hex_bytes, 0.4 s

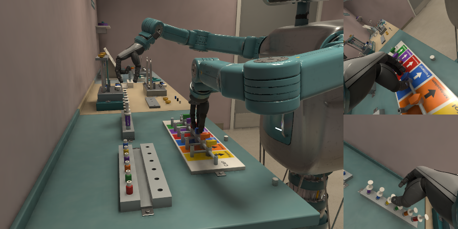R -162 141 1016, 5 97 -24, -98 0 -20, 21, tips 15 22 124, 15 72 125, 6 44 74. L 88 274 849, 0 100 0, 20 0 -98, 28, tips 15 -25 124, 24 -68 125, 7 -68 125. Base. Camera 335, 0 26 96, 100 0 0

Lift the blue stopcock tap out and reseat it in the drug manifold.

800800800800800800C6D8008008008008008008008008008047FC811800800800C6E7FE7BF80080083E804800841800800800800
